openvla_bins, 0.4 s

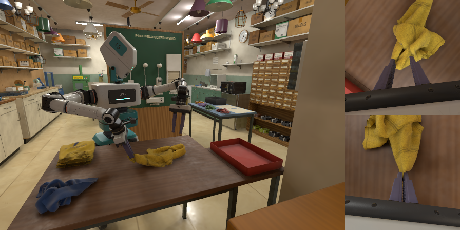R -224 218 931, 25 83 50, 16 47 -87, 4. L 29 102 1067, -13 99 -2, -90 -11 42, 40. Base. Camera 1306, 0 -97 -24

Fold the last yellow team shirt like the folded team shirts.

127 130 128 129 130 118 10 104 125 125 132 95 114 85 128 128 128
